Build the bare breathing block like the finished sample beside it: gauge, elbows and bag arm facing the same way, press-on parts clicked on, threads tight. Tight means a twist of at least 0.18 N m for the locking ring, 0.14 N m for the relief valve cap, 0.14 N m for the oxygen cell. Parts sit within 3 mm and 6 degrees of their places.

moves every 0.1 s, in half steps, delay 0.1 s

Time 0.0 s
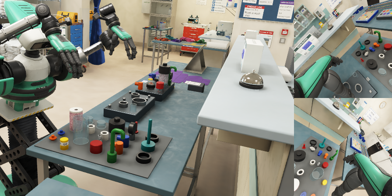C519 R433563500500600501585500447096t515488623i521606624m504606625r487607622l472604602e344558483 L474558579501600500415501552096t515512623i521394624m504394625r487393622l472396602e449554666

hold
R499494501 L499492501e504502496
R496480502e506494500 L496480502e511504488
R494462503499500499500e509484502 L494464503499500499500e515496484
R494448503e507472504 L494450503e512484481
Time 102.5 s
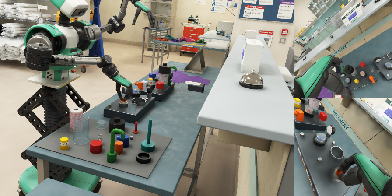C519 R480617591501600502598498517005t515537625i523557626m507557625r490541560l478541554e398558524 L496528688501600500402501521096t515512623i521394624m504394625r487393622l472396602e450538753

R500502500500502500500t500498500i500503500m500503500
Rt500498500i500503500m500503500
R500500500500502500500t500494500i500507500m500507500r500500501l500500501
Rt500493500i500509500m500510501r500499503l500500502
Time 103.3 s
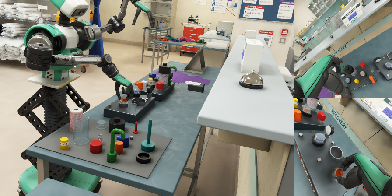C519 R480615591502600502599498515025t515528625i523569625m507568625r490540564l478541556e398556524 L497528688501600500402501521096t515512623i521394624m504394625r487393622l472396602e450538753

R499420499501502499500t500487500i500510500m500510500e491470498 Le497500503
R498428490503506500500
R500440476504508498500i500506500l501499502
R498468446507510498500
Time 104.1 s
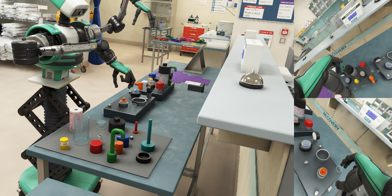C519 R479597573504600508600495504048t515515625i524578625m507578625r490540566l479540559e380554521 L497528688501600500402501521096t515512623i521394624m504394625r487393622l472396602e449537753

R497500388510514498500
R497500388510514498500
R496500387508514500500
R497500388507514498500
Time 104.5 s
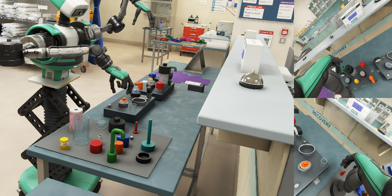C519 R479597550507599515600494493048t515515625i524578625m507578625r490540566l479540559e368556521 L496528688501600500402501521096t515512623i521394624m504394625r487393622l472396602e449537753

R497500388507514498500
R496502390508514500500
R496500390508514500500
R497500388510514498500
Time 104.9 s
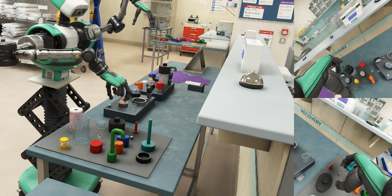C519 R477597527509598520598494483048t515515625i524578625m507578625r490540566l479540559e365556522 L496528688501600500402501521096t515512623i521394624m504394625r487393622l472396602e449537753

R497500388510514498500
R497500388508514500500
R497500388508514500500
R496500390508512500500
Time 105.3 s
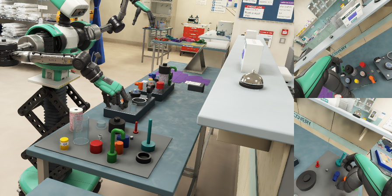C519 R477597503512596526596495473048t515515625i524578625m507578625r490540566l479540559e368556521 L496528688501600500402501521096t515512623i521394624m504394625r487393622l472396602e449537753

R496500390508514500500
R497500394509514502500e552494497
R498502400509512502500e559490501
R498510417506510500500
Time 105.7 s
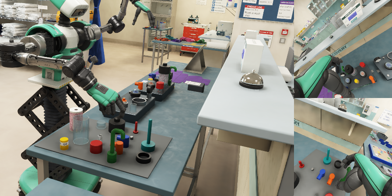C519 R476597481514594532593498465048t515515625i524578625m507578625r490540566l479540559e379555521 L496528688501600500402501521096t515512623i521394624m504394625r487393622l472396602e449537753

R498528438504510501500
R497552465504510501500
R498570485504508501500
R498574496
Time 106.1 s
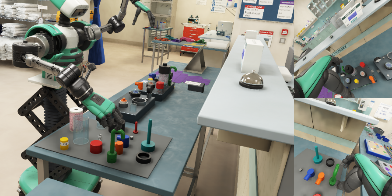C519 R475607470516592535591500458048t515515625i524578625m507578625r490540566l479540559e386557521 L497528688501600500402501521096t515512623i521394624m504394625r487393622l472396602e449537753

R500566500
R500550500
R500534500
R500516500
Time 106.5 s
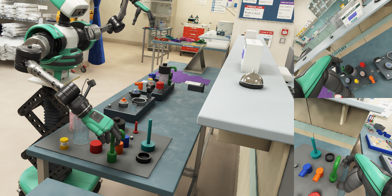C519 R475617470516592535591501458048t515515625i524578625m507578625r490540566l479540559e388561522 L497528688501600500402501521096t515512623i521394624m504394625r487393622l472396602e449537753

hold
hold
hold
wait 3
R503514506
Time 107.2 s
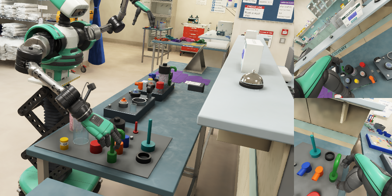C519 R475618470516592535591501458048t515515625i524578625m507578625r490540566l479540559e388561522 L497528688501600500402501521096t515512623i521394624m504394625r487393622l472396602e449537753

R503528511
R506542517
R508548518
R509548519
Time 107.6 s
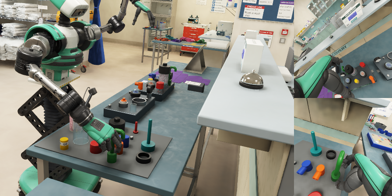C519 R476626473516592535591501458048t515515625i524578625m507578625r490540566l479540559e388563522 L496528688501600500402501521096t515512623i521394624m504394625r487393622l472396602e449537753

R508540515t500504500i500497500m500497500
R505530513t500506500i500495500m500495500
R503520508
Rt500505500i500495500m500495500
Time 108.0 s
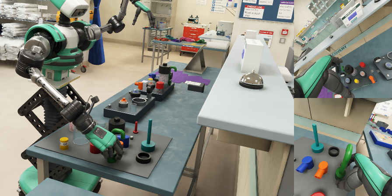C519 R478633476516592535591501458039t515520625i524574625m507574625r490540566l479540559e389565522 L497528688501600500402501521096t515512623i521394624m504394625r487393622l472396602e449537753

Rt500504500i500495500m500495500
R500500500t500504500i500495500m500495500
Rt500505500i500495500m500495500
Rt500501500i500499500m499500500
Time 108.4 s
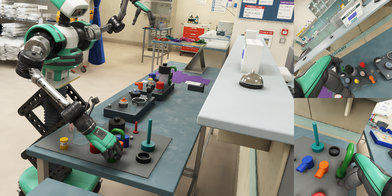C519 R478633476516592535591500458032t515523625i524569626m507569626r490540566l479540559e389566522 L496528688501600500402501521096t515512623i521394624m504394625r487393622l472396602e449537753

Rt501514497i499494499m499494498r500500499l500500499
R499498501t502528491i498487496m499487495r500500497l500500497
R500482500t504538485i498481494m500482493
R500464500r500500497e490480496
R500446506t504537485i498480493m499481492r500500497l501501498e481472494
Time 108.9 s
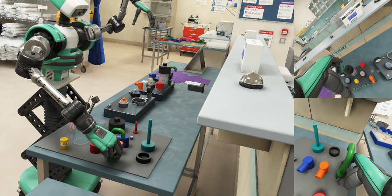C519 R478630476516592535591501458028t515526624i524568625m507569625r490540563l479540557e388564522 L497528688501600500402501521096t515512623i521394624m504394625r487393622l472396602e449537753

R502438518t504536485l501501498
R509432544r500500497l501501498
R515430569r500500497l500500498
R519440591
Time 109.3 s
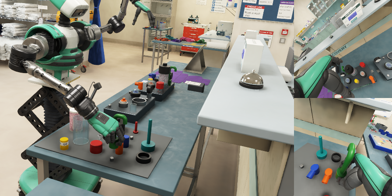C519 R480617484516592535591500458027t515526624i524568625m505568625r491540560l479541554e380558521 L497528688501600500402501521096t515512623i521394624m504394625r487393622l472396602e450538753

R521454601r499501497l500500498
R524466607
R524474609
R524480609r500501499l500501499
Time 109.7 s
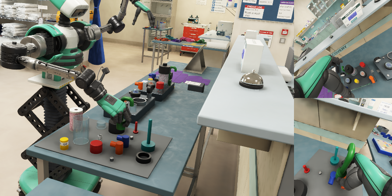C519 R485609506516593534591500458027t515526624i524568625m505568625r490541557l479541552e374557521 L496528688501600500402501521096t515512623i521394624m504394625r487393622l472396602e450538753

R523484611
R523488611
R523492611r500501499l500500499
R524494607
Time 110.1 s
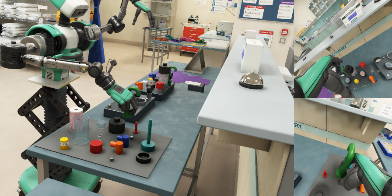C519 R490607528516592534591500457027t515526624i524568625m505568625r490542557l478542551e375557521 L496528688501600500402501521096t515512623i521394624m504394625r487393622l472396602e450538753

R522496600e531492499
R519496583
R514496570
R512500566
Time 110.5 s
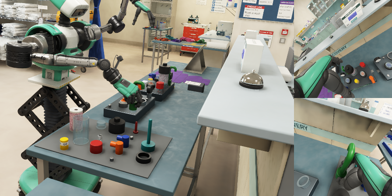C519 R494606547516592535591500458027t515526624i524568625m505568625r490542556l478542551e381556521 L497528688501600500402501521096t515512623i521394624m504394625r487393622l472396602e449537753

R516500572
R519500588
R521500604
R523502611e568492514
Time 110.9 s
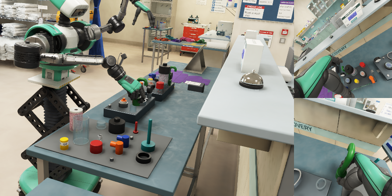C519 R498606564516592535591500458027t515526624i524568625m505568625r490542556l478542551e390556522 L496528688501600500402501521096t515512623i521394624m504394625r487393622l472396602e449537753

R524502612e574492520
R526502611e583494528
R523504611i496479493m501481492r500501500e583498534
R523510611e584502539
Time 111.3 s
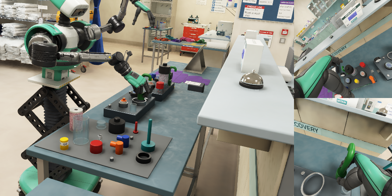C519 R504607588516592535591500458027t515526624i524568625m505568625r490542556l478541551e407555527 L496529688501600500402501521096t515512623i521394624m504394625r487393622l472396602e450538753

R524506609e582502546
R523514608e581506553
R522516602e574508555
R518522587e561510551
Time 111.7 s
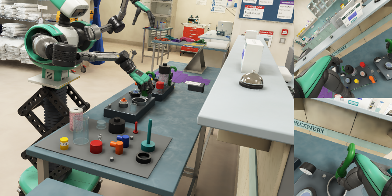C519 R509610613516592535591500458027t515526624i523568625m507568625r490543556l478541551e424555538 L497528688501600500402501521096t515512623i521394624m504394625r487393622l472396602e449537753

R512528566e546514542
R509524541
R504522520
R499514504
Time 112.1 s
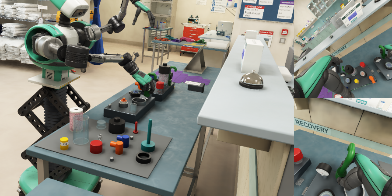C519 R511615620516592535590500457027t515526624i523568625m507568625r490543556l478541551e431558545 L497528688501600500402501521096t515512623i521394624m504394625r487393622l472396602e450538753

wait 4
R500500500
hold
hold
R500498500
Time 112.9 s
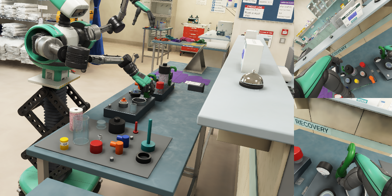C519 R511616620517592535591500458027t515526624i523568625m507568625r490543556l478541551e431559545 L497528688501600500402501521096t515512623i521394624m504394625r487393622l472396602e450538753

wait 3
R500500500497502500500
R501502501496504502500
R501502501496504502500
R501502501496504502500
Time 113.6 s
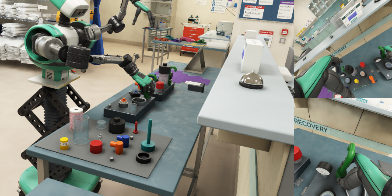C519 R511617620516593533590500456027t515526624i523568625m507568625r490543556l478541551e432559546 L497528688501600500402501521096t515512623i521394624m504394625r487393622l472396602e450538753

R500506500
R500512500
R499516499
R499518501
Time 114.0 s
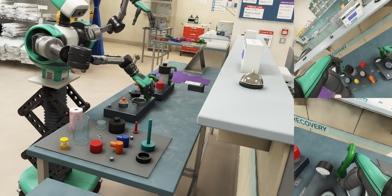C519 R511619620516593531589499455027t515526624i523568625m507568625r490543556l478541551e433559547 L497528688501600500402501521096t515512623i521394624m504394625r487393622l472396602e450538753

R500518500
R500514500
R499508499
hold
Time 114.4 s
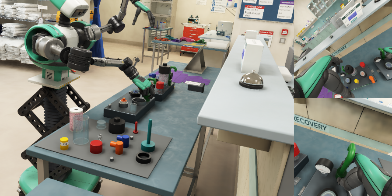C519 R511622620516593531589499455028t515526624i523568625m507568625r490543556l478541551e433561547 L497528688501600500402501521096t515512623i521394624m504394625r487393622l472396602e450538753

hold
R500504500
R501510501
R500516503
R500520503
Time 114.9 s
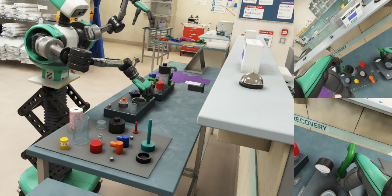C519 R511622620517593532589499455027t515525624i523568625m507568625r490543556l478541551e433562547 L496528688501600500402501521096t515512623i521394624m504394625r487393622l472396602e450538753

R502524504e505504507
R502528504
R502530504t504537484i498481494m499482493
R502532504
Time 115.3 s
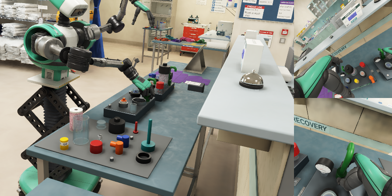C519 R511623620518593532589498455027t516525624i523567625m507567624r490543556l478541551e433561548 L496528688501600500402501521096t515512623i521394624m504394625r487393622l472396602e449537753

R502532504
hold
hold
R500520503
R499512501
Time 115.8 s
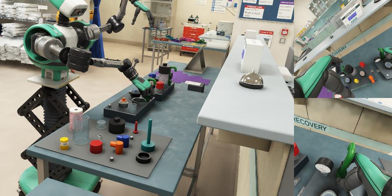C519 R511623620518593532589498455027t516525624i524568625m507567624r490543556l478541551e433561547 L496528688501600500402501521096t515512623i521394624m504394625r487393622l472396602e449538753

R500504500
R500500500
R500498500
R500496500
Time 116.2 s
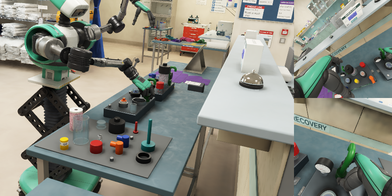C519 R511622620516594531589499455028t516525624i524568625m507567625r490543556l478541551e433561547 L497528688501600500402501521096t515512623i521394624m504394625r487393622l472396602e449538753

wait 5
Rt501520495i499490498m499491497
R499496499500502500500t500501500i500499500m500499500
Rt500499500i500501500m500501500
Rt500499500i500502500m501502500
Rt500499499i500502499m500502499
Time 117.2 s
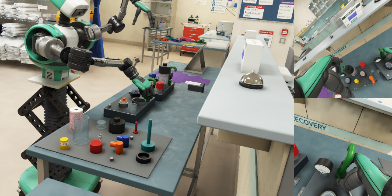C519 R511622620517593531589499454032t516522624i524569626m507569625r490543556l478541551e433561547 L497528688501600500402501521096t515512623i521394624m504394625r487393622l472396602e449537753

R499500501500502500500t500498500i500503500m500502500
R499500501t500492500i500508500m500508500r500498503l500499503
R500500500500502500500t500493500r500497504
Rt500496500i500505500m500505500r500498506l501498506
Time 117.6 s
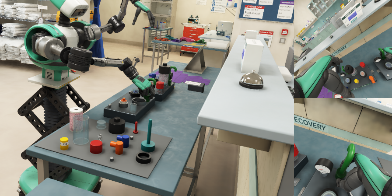C519 R511622620517593531588499453041t516518624i524575625m507574625r490542558l478541552e433561547 L496528688501600500402501521096t515512623i521394624m504394625r487393622l472396602e449537753

R499496499500502500500
R495478493l500500503
R492458488r500500502l500500502e490474485
R491442481r500500502l500500502
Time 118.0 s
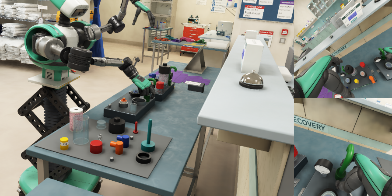C519 R511619619518593531588499452047t515516624i524578625m507577625r490541563l478540557e432559546 L497528688501600500402501521096t515512623i521394624m504394625r487393622l472396602e449538753

R486442476t500497500i500503500m499503500
R480456468500506503500m499504500r500500502
R470476459499512507500l501500501
R455490439498520509500m500502500e462486465
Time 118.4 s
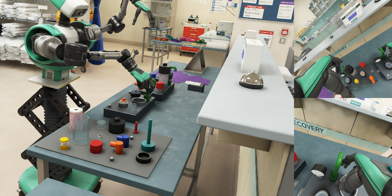C519 R507609614518594530586500450052t515513624i524580625m506580625r490540565l478539559e427555541 L496528688501600500402501521096t515512623i521394624m504394625r487393622l472396602e450538753

R445496421496526510500r500500501e450486457
R437498412495530512500e445490457
R434500409496530513500e440498458
R434498409493530513500e439496463
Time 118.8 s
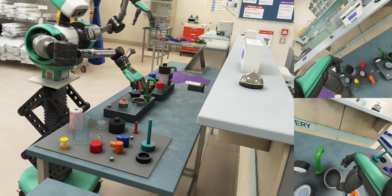C519 R496608597516595525575504434053t515513624i524580625m506581625r490540566l479539560e416553532 L497528688501600500402501521096t515512623i521394624m504394625r487393622l472396602e449537753

R434502409493530513500e439498468
R436498411493530513500e435498467
R433504411493530513500e435502473
R436502411491530513500e435504476
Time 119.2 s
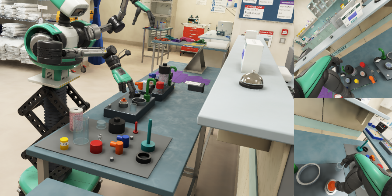C519 R482608579513597518559507420053t515513624i524581625m506581625r490540566l479539560e402553525 L496529688501600500402501521096t515512623i521394624m504394625r487393622l472396602e450538753

R437498409489530512500e434500480
R434510409491530513500
R437518412489530512500
R445536421489530512500
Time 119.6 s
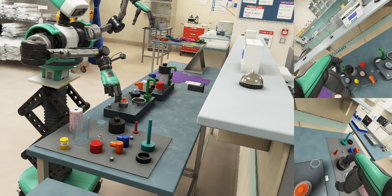C519 R468609560508599510540506409053t515513624i524581625m506581625r490540566l479539560e388554522 L496528688501600500402501521096t515512623i521394624m504394625r487393622l472396602e449537753

R454554435489528512500
R470564456489524509500
R484564477490518507500
R494550492495512506500
